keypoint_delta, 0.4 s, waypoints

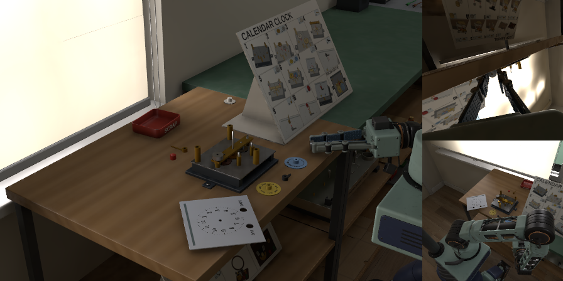R 262 649 1224, -99 11 1, -1 1 -100, 23. Base. Camera 671, 0 46 89, 100 0 0

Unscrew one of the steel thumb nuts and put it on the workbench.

R500502500500500477500500523 B500500500
